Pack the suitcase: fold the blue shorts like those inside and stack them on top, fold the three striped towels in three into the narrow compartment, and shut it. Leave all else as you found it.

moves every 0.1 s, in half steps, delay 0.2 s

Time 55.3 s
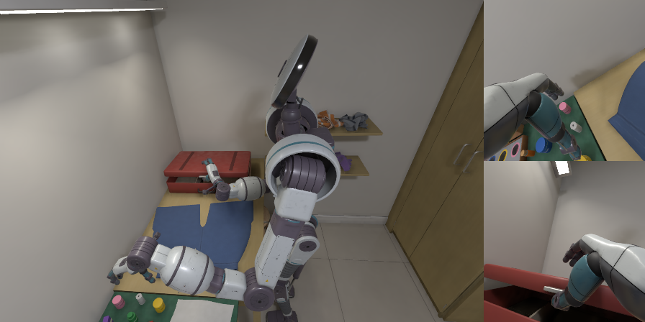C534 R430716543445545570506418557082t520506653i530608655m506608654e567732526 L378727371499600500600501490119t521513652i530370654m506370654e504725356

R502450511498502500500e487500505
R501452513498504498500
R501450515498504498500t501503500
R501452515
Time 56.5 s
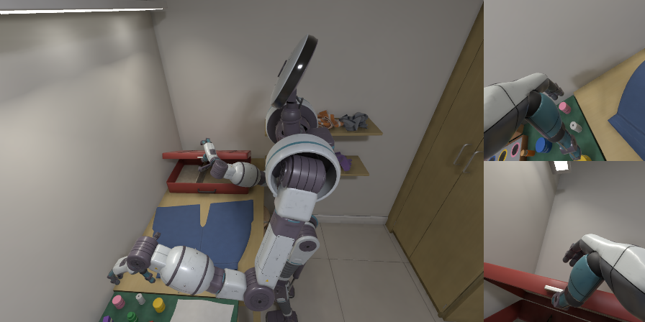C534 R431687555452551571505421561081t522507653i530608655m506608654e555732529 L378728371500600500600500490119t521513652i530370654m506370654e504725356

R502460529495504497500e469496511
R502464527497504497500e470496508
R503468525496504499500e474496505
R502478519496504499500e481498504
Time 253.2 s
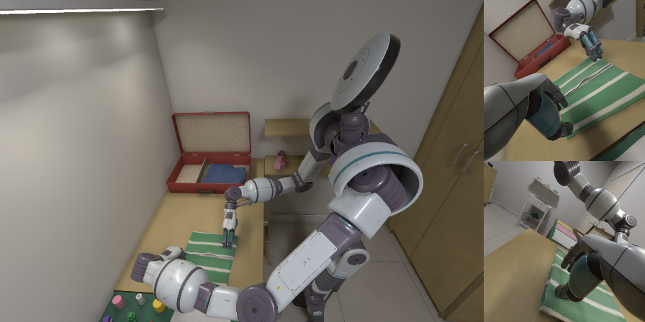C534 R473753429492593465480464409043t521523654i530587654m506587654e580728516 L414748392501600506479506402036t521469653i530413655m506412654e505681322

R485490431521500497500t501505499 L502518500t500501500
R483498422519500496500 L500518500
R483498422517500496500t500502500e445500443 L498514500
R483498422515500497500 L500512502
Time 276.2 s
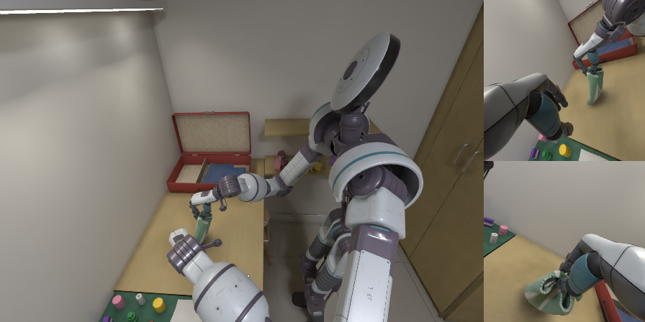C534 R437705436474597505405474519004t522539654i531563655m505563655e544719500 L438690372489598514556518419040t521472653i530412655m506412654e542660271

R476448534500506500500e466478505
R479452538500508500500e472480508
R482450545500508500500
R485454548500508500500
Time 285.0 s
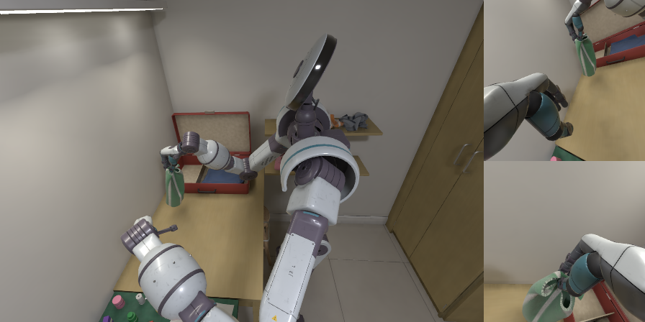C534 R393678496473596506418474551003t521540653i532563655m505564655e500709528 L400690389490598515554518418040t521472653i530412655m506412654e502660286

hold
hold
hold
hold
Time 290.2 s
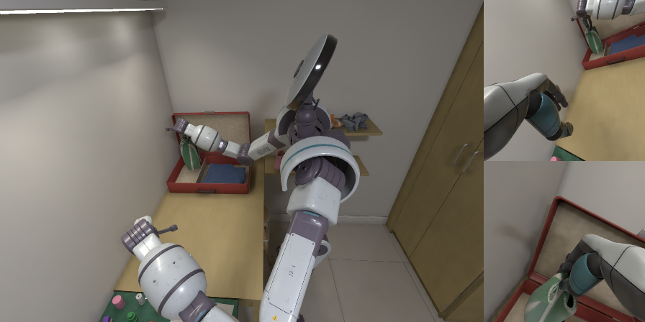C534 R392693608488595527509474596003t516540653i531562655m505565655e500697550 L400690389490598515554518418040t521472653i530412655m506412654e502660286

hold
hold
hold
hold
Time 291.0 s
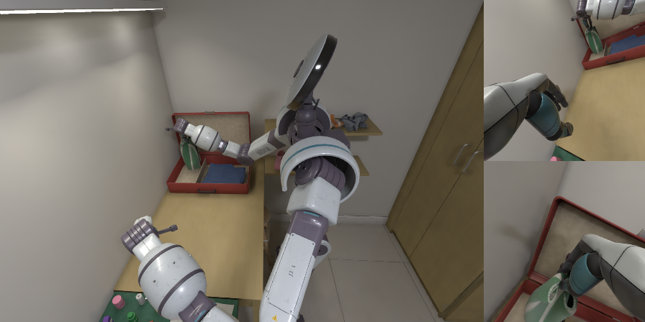C534 R392693608488595527509474596003t516540653i531562655m505565655e500697550 L400690389490598515554518418040t521472653i530412655m506412654e502660286

hold
hold
hold
hold
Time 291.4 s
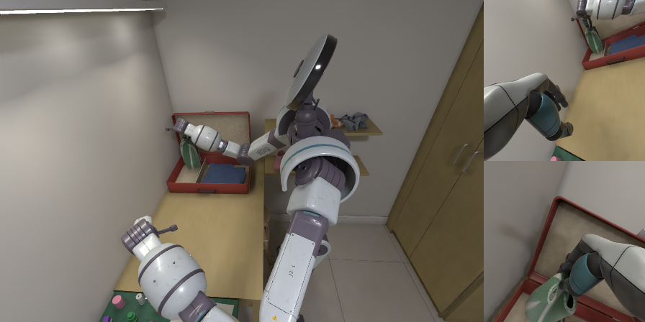C534 R392693608488595527509474596003t516540653i531562655m505565655e500697550 L400690389490598515554518418040t521472653i530412655m506412654e502660286

hold
hold
hold
hold
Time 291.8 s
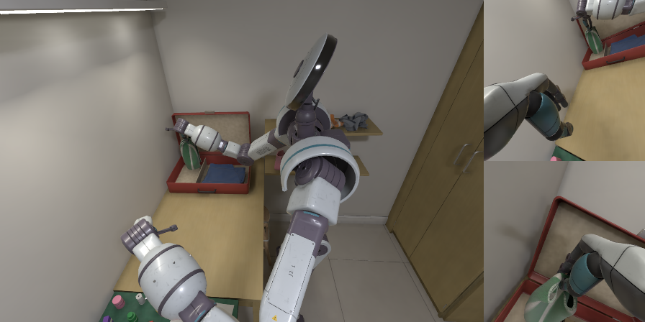C534 R392693608488595527509474596003t516540653i531562655m505565655e500697550 L400690389490598515554518418040t521472653i530412655m506412654e502660286

hold
hold
hold
hold
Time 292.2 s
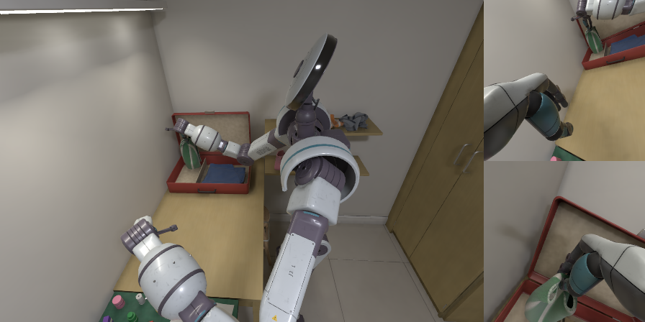C534 R392693608488595527509474596003t516540653i531562655m505565655e500697550 L400690389490598515554518418040t521472653i530412655m506412654e502660286

hold
hold
hold
hold
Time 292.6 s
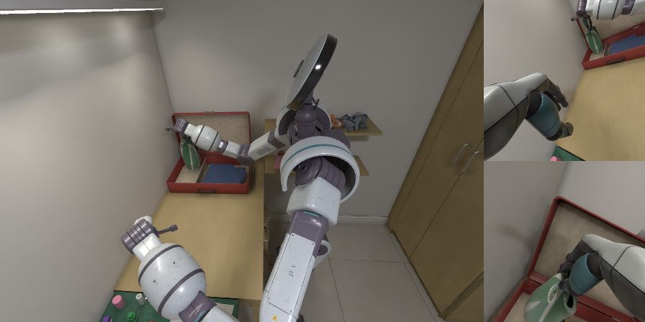C534 R392693608488595527509474596003t516540653i531562655m505565655e500697550 L400690389490598515554518418040t521472653i530412655m506412654e502660286

hold
hold
hold
hold
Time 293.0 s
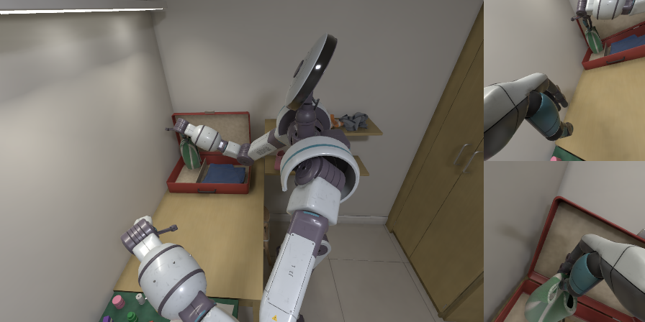C534 R392693608488595527509474596003t516540653i531562655m505565655e500697550 L400690389490598515554518418040t521472653i530412655m506412654e502660286

hold
hold
hold
hold
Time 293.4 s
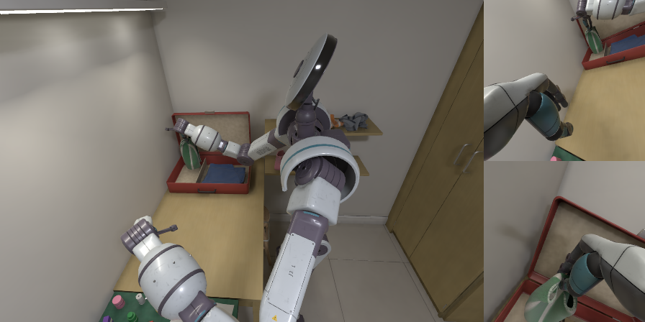C534 R392693608488595527509474596003t516540653i531562655m505565655e500697550 L400690389490598515554518418040t521472653i530412655m506412654e502660286

R500512500500502498500
R498524500499502496500
R496536499499502496500
R496542499499502496500
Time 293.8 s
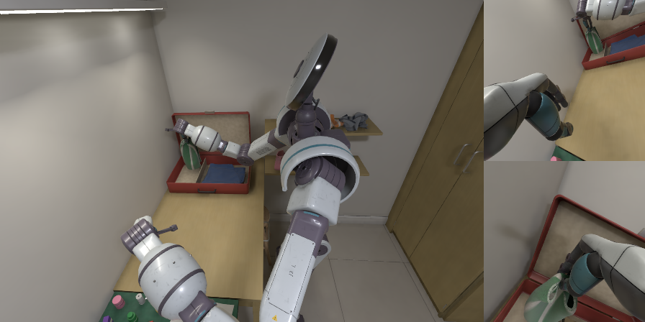C534 R392696608489596527509474596003t516540653i531562655m505565655e500697549 L401690389490598515554518418040t521472653i530412655m506412654e502660286

R497548487499502494500t508530490
R495544474
R496540464500500498500e503514484
R495538458501500496500e502514484
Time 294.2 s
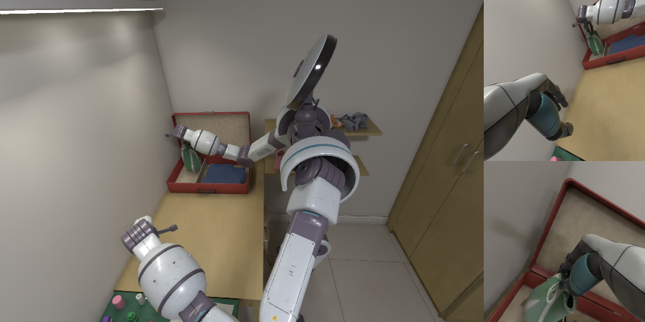C534 R391706605493596526510474596003t516540653i531562655m505565655e500699546 L400690389490598515554518418040t521472653i530412655m506412654e502660286

R496538456499502496500
R495538458497502497500
R493534457497500497500
R496536456495500497500
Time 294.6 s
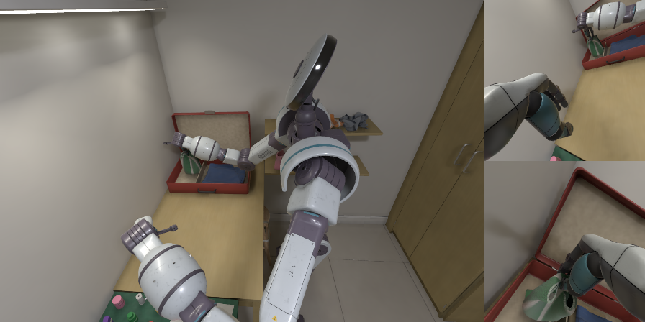C534 R391714596495597526510475596003t516540653i531561655m505565655e500703541 L400690389490598515554518418040t521472653i530412655m506412654e502660285

R496536456495502497500
R495536458495502497500
R495536458494500499500
R495538458492500498500
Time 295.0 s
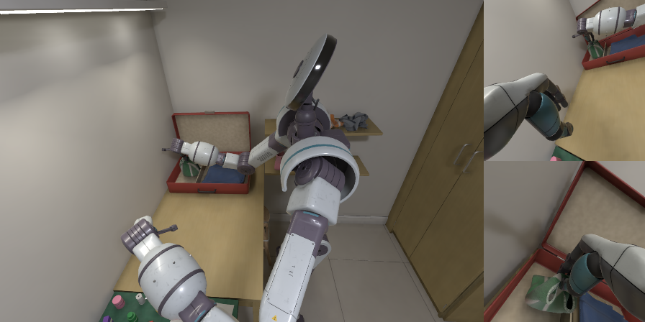C534 R390722586498597522510478597003t516540653i531561655m505565655e499705535 L401690389490598515554518418040t521472653i530412655m506412654e502660286

R495538460492500498500
R494538462490500498500
R496540462490500498500e496506481
R496540462490502498500e498506481
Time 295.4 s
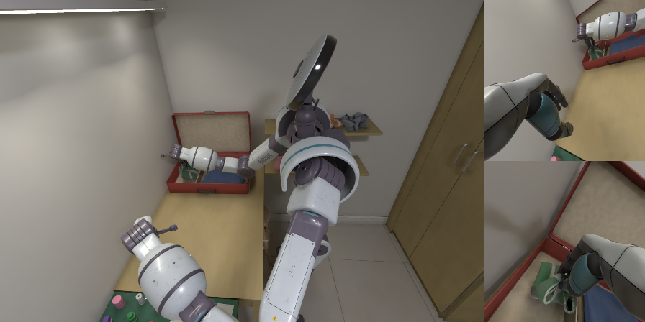C534 R388731577499599516509484598003t516540653i531561655m505565655e499708529 L401690389490598515554518418040t521472653i530412655m506412654e502660286

R496542462490502498500
R496544464490500500500
R495542466490500500500
R497542467490500500500
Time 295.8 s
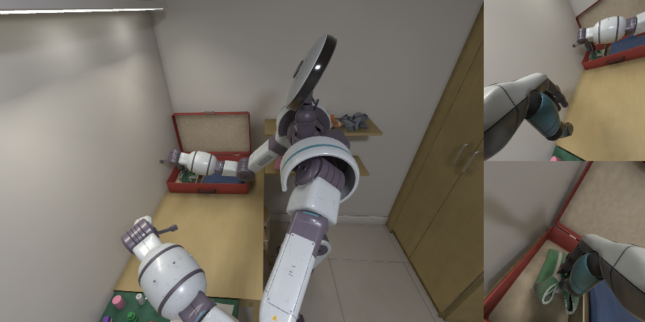C534 R388740568500600509510491599003t516540653i531561654m505565655e498709525 L400690389490598515554518418040t521472653i530412655m506412654e502660286

R497538469489500502500
R497534475491500502500
R498526481494500501500
R499518487496500501500
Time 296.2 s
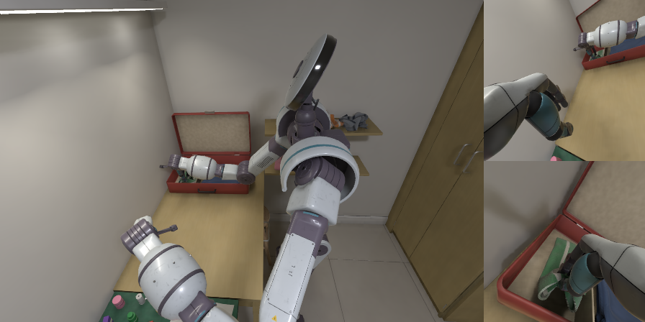C534 R387748562500600502510498599003t516539653i531561654m505565655e498711521 L400690389490598515554518418040t521472653i530412655m506412654e502660286

R499508494
hold
hold
hold
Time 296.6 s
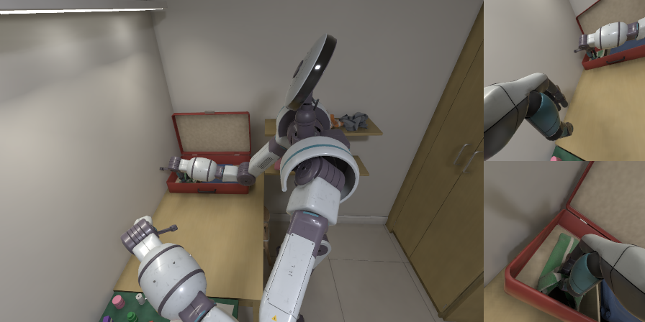C534 R387751559499600500510500600003t516539653i531561654m505565655e499712519 L401690389490598515554518418040t521472653i530412655m506412654e502660286

hold
R502502500
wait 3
R500500502t507527491i498486494m501492495
R499502504t506511496i498503499m501505498
R497502503t505493500i499520501m501515500
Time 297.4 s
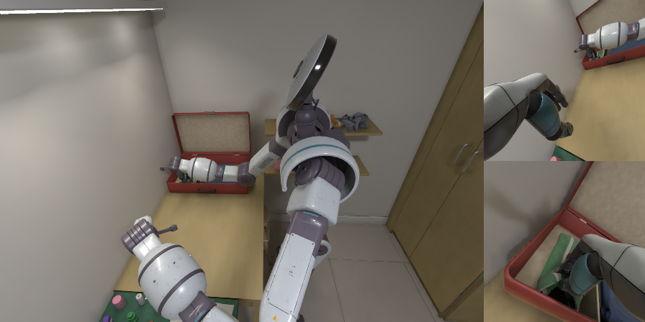C534 R387751560499600500510500600003t516539653i531561654m505565655e499712519 L401690389490598515554518418040t521472653i530412655m506412654e502660285

R497502503t504486501i499527502m501519500
R497500503t504483501i498522500m500516500
R497500503t501490500i499514499m500513500
R497500505t500497500i499504499m500506500
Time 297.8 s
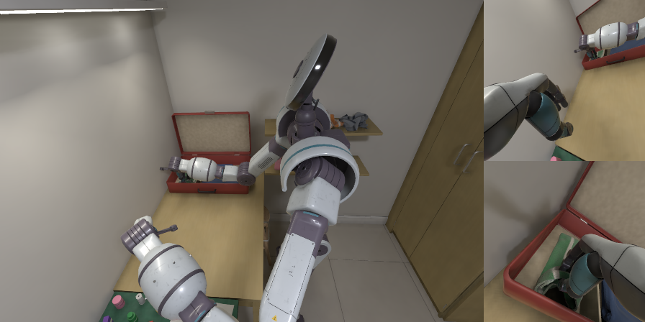C534 R387752560499600500510500600030t521532654i531582656m506581655e498711519 L400690389490598515554518418040t521472653i530412655m506412654e502660285

Rt500501500
R499502504
R497502503
R497500505
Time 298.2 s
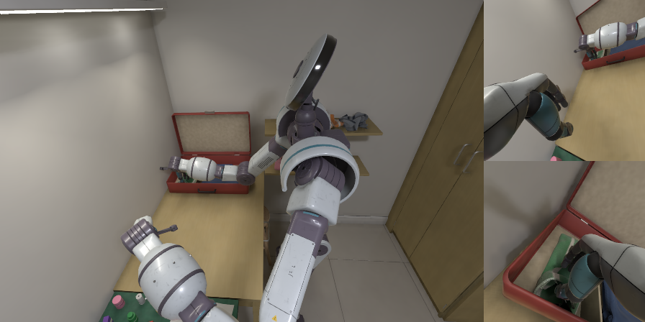C534 R386752561499600500510500600043t521526653i530590655m506589655e498711519 L400690389490598515554518418040t521472653i530412655m506412654e502660285

R497500505
R499502504
R499500504
R499484504
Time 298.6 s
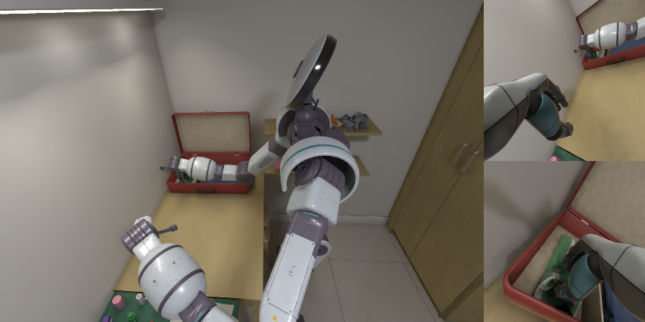C534 R385752562499600500510500600043t522526653i530589655m506589655e497711520 L400690389490598515554518418040t521472653i530412655m506412654e502660285

R499466504
R502446502
R502432502e495488515
R502422498502494500500
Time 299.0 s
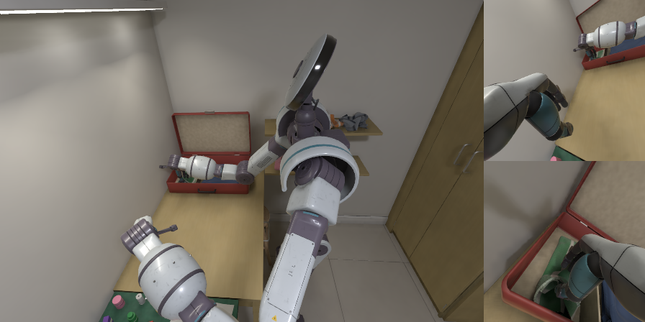C534 R385747563499600500510500600043t522527653i530589655m506589655e497710521 L400690389490598515554518418040t521472653i530412655m506412654e502660285

R504420491503486503500
R512426476507478506500
R517428461508472508500
R522434449508470510500
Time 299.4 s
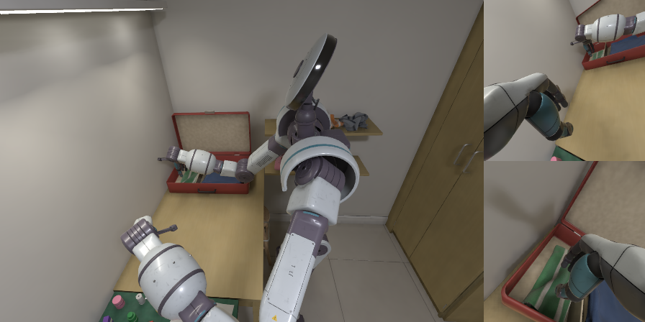C534 R386730562497600502502498600043t522527653i530589655m506589655e499710524 L400690389490598515554518418040t521472653i530412655m506412654e502660286

R522438446508470508500e537518517
R520442445507468506500e531512519
R516444446505468505500e525508518
R515446444505468503500
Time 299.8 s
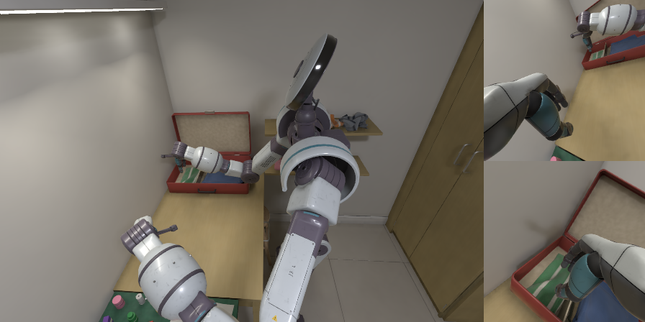C534 R391716551489599508480490598043t522527653i530589655m506589655e507714528 L401690389490598515554518418040t521472653i530412655m506412654e502660286

R516448440505466503500
R516448438505466503500
R516450436505466503500
R517452432505468503500
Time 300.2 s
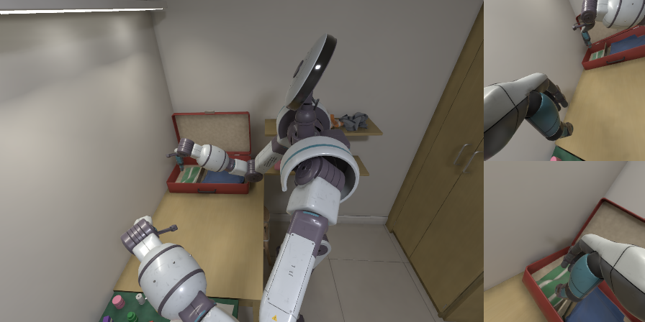C534 R394704539483598510457484589043t522527653i530589655m506589655e511715530 L400690389490598515554518418040t521472653i530412655m506412654e502660286

R516456430505468503500e504500509
R516458428505466503500e502498509
R514462427503468503500e499498504
R513466431503472503500
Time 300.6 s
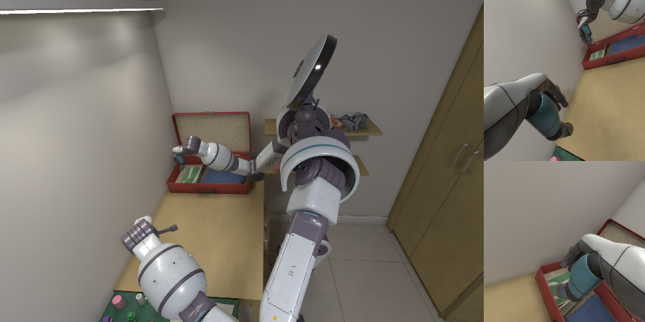C534 R397694526479597510440479577043t522527653i530589655m506589655e512715532 L401690389490598515554518418040t521472653i530412655m506412654e502660286

R512474439503474503500
R509482453502480502500
R505488466500486500500
R502494484
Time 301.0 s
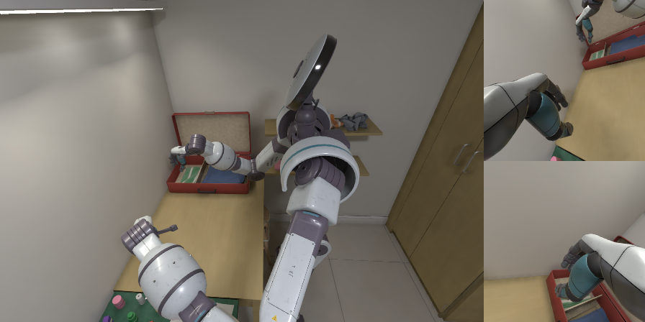C534 R400686510474596509424474559043t522527653i530589655m506589655e512715532 L401690389490598515554518418040t521472653i530412655m506412654e502660286

hold
hold
R500500500
hold
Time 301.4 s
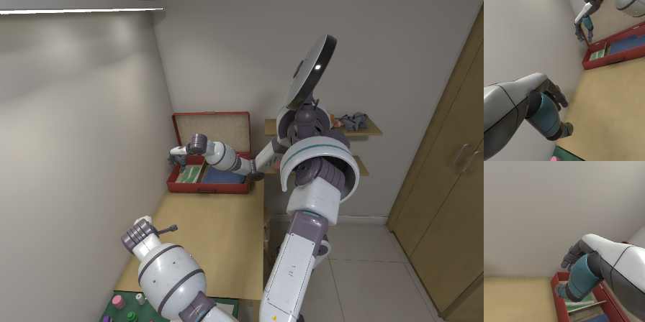C534 R401685507474596508421474556043t522527653i530589655m506589655e511715532 L400690389490598515554518418040t521472653i530412655m506412654e502660286

hold
R498500500
hold
hold
hold
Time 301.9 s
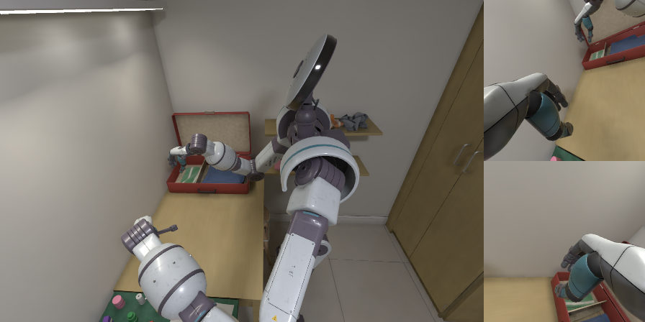C534 R401685506474596508421474556043t522527653i530589655m506589655e511715531 L400690389490598515554518418040t521472653i530412655m506412654e502660285

R494508517500506500500
R490518537498512500500
R485530556497516497500
R480540569497520497500e510500512
R478548579497526497500e510500512
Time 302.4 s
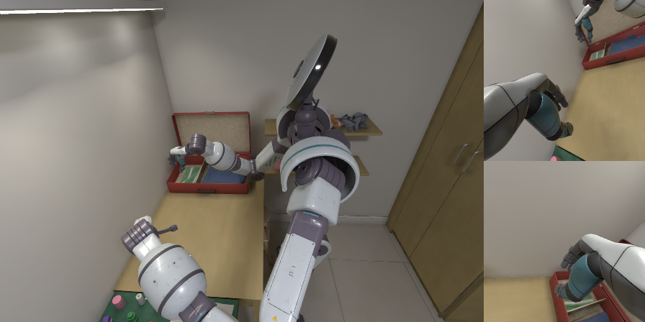C534 R399688512475596508425475561043t522527653i530589655m506589655e512715532 L401690389490598515554518418040t521472653i530412655m506412654e502660285

R479554583495530497500e509502506
R482558582495530497500
R482562580495530495500
R484566579495532495500
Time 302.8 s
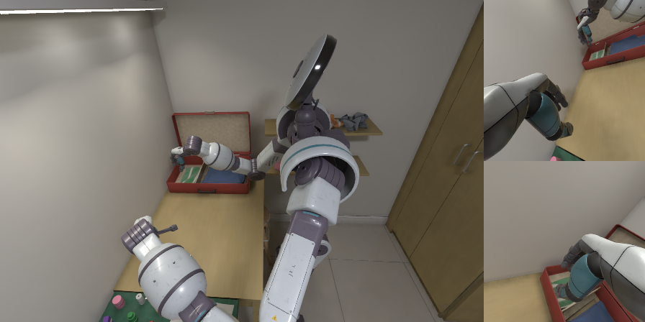C534 R395699529479597509438480576043t522527653i530589655m506589655e514716533 L400690389490598515554518418040t521472653i530412655m506412654e502660285

R485568575497532497500
R489570569495532495500
R491570566494534492500e483494492
R490570561492534490500
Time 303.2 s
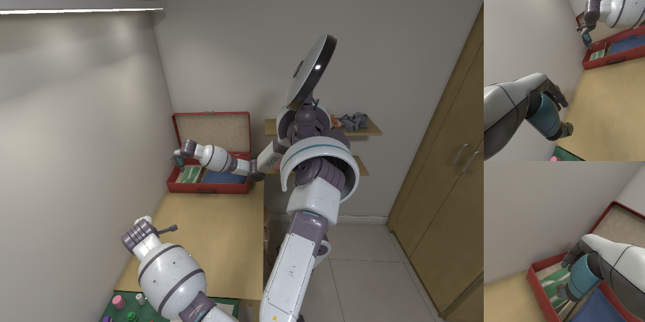C534 R392714546486599508456486589043t522527653i530589655m506589655e513716531 L400690389490598515554518418040t521472653i530412655m506412654e502660285

R492572556492532490500
R494568546492530490500
R498558536494526492500
R498544526495518495500
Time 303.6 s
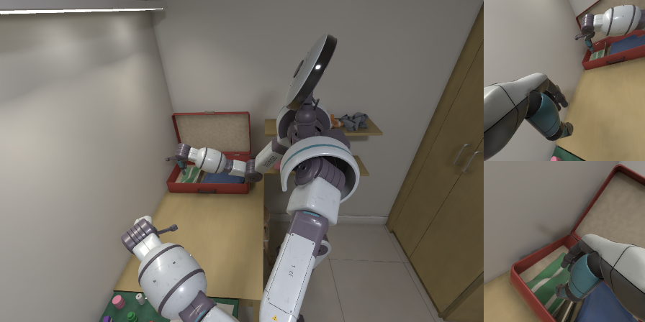C534 R390728558494600504476495597043t522527653i530589655m506589655e509715529 L401690389490598515554518418040t521472653i530412655m506412654e502660286

R498532516497512495500
R500514508
R502504502500502500500
hold
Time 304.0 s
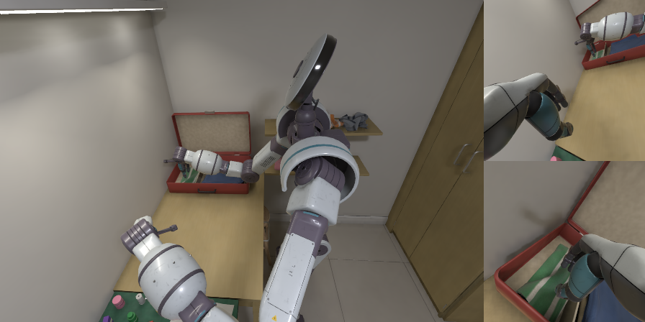C534 R390738564499600500491500600043t522527653i530589655m506589655e505713527 L400690389490598515554518418040t521472653i530412655m506412654e502660286

hold
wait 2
R500502500
hold
hold
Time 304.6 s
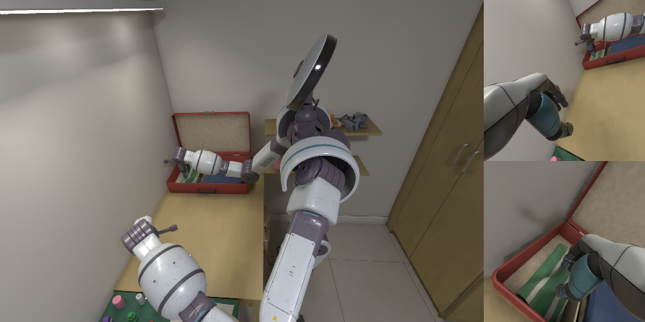C534 R390739564499600500492500600043t522527653i530589655m506589655e505713527 L400690389490598515554518418040t521472653i530412655m506412654e502660286

hold
R500506500500504500500
R500514498500506500500
R499522496500508500500
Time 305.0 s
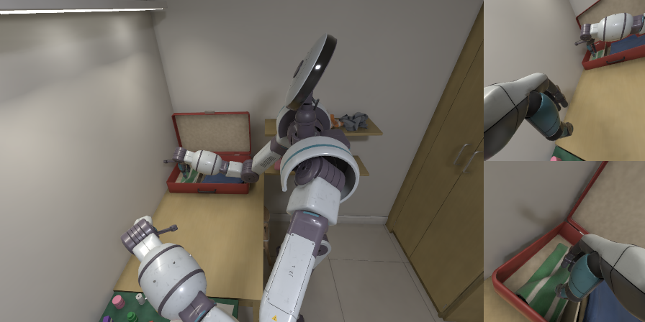C534 R390739564499600500493500600043t522527653i530589655m506589655e504713526 L401690389490598515554518418040t521472653i530412655m506412654e502660286

R499528494500510500500
R499532494500510500500
R499534496502512500500
R497534497502512500500e492498492
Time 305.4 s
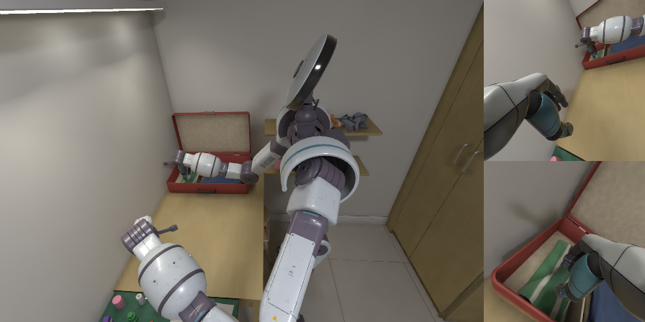C534 R390745563499600500500500600043t522527653i530589655m506589655e504713523 L400690389490598515554518418040t521472653i530412655m506412654e502660286

R497534497500512500500
R496534499500510500500
R492532500500506500500
R484526500
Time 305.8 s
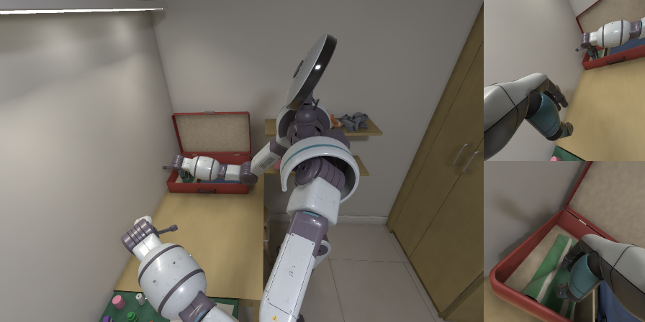C534 R390753563499600500509500600043t522527653i530589655m506589655e502713521 L400690389490598515554518418040t521472653i530412655m506412654e502660286

R475516503
R469508503
R465504502
R465502502
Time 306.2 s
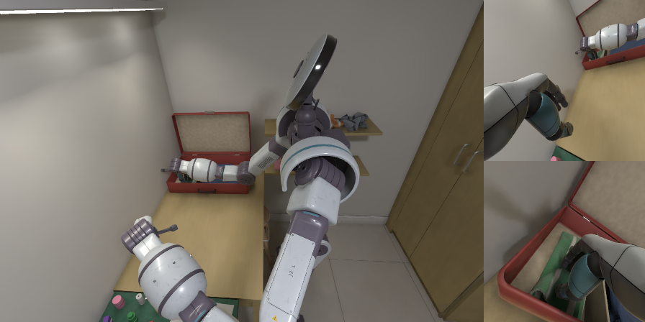C534 R386756563500600500510500600042t521527653i530589655m506589654e498711520 L401690389490598515554518418040t521472653i530412655m506412654e502660286

R467498503
R473486502
R481476502500498502500
R493468503500494500500
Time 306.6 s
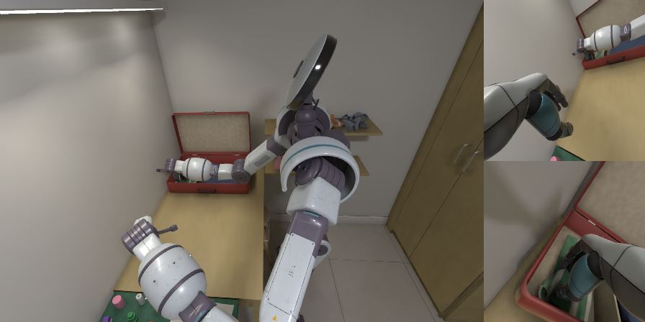C534 R378755563500600500510500600042t521527653i530589655m506589654e490705519 L400690389490598515554518418040t521472653i530412655m506412654e502660286

R502464502500494500500
R506464501500494500500
R508466502500494500500
R512468503500496500500
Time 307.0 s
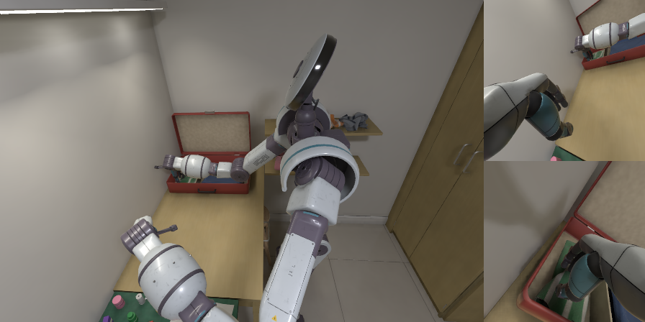C534 R377748564500600500505500600042t521527653i530589655m506589655e490705520 L401690389490598515554518418040t521472653i530412655m506412654e502660286

R514470501500496500500
R514474501500496500500
R512476501e511504513
R510482500500498500500
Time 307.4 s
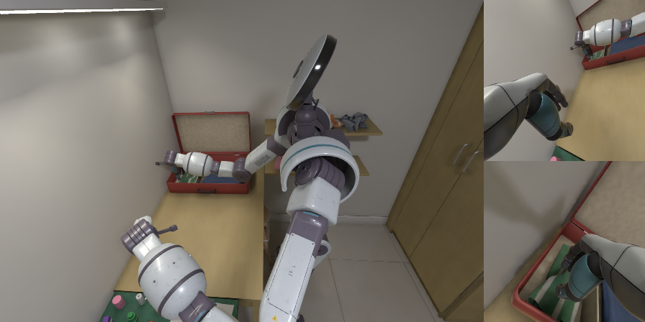C534 R380741564499600500502500600042t521527653i530589655m506589655e493706522 L400690389490598515554518418040t521472653i530412655m506412654e502660285

R508490500
R504496501
hold
hold
